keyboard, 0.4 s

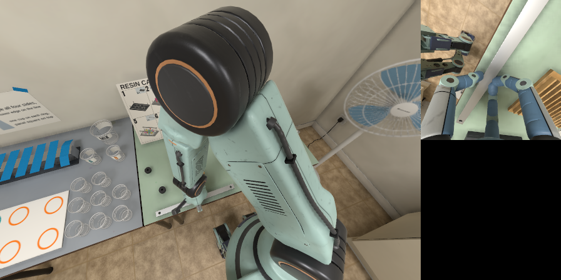R -58 700 169, 0 100 5, -32 -5 95, 11, tips 0 -23 145, 7 7 141, -4 7 143. Base. Camera 1515, 0 84 54, 100 0 0

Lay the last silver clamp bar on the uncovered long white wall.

> r3 x1 index -3 -1 -3 middle 3 1 -2
